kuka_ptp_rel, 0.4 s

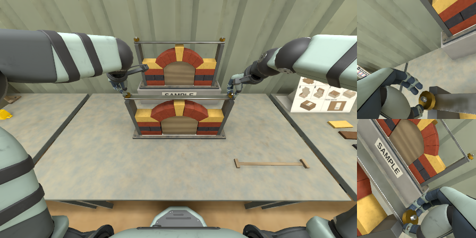R joints 157 27 24 97 33 -23 -30, 562 -236 288, 0 0 -100, 99 13 0, 21, tips 10 23 104, 19 56 106, 4 56 105, -8 36 47. L joints 154 3 21 90 51 -29 17, 566 231 292, 1 0 -100, -75 -66 -1, 22, tips 2 -29 100, 20 -64 105, 6 -63 105, -9 -34 54. Torso joints 722. Base. Head 0 48. Camera 134 -1 604, 67 0 -74, 0 -100 0

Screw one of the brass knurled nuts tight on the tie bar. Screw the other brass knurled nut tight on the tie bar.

R: PTP_REL {A1 0.37, A2 -1.67, A3 0.53, A4 0.78, A5 2.82, A6 1.53, A7 5.58}
R: GRIP(5.5)
R: SET_thumb({thumb_x 1.0, thumb_y -0.6, thumb_z 0.9})
R: SET_index({index_x -0.1, index_y 1.1, index_z -0.6})
R: SET_middle({middle_x 0.0, middle_y 1.0, middle_z 0.2})
L: PTP_REL {A1 0.17, A2 0.11, A3 0.02, A4 0.23, A5 0.00, A6 0.08, A7 0.04}
L: GRIP(43.7)
L: SET_thumb({thumb_x 4.3, thumb_y -1.5, thumb_z 0.8})
SET_base({forward -0.1, left -0.2, turn_left -0.04})
